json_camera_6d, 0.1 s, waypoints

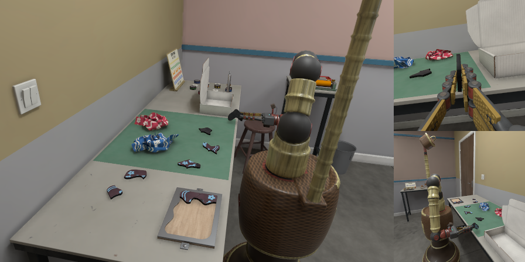R 271 -88 1604, -98 -12 14, 17 -33 93, 9. Base. Camera 653, 5 -90 -43
{"arm": {"position": [0.271, -0.088, 1.604], "rotation": [0.064, -0.936, -0.346, 0.173, -0.331, 0.928], "gripper": 0.009}, "base": [0.000, 0.000, 0.000]}

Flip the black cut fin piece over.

{"arm": {"position": [0.271, -0.084, 1.606], "rotation": [-0.053, -0.547, -0.835, 0.177, -0.828, 0.531], "gripper": 0.007}, "base": [0.000, -0.001, 0.000]}
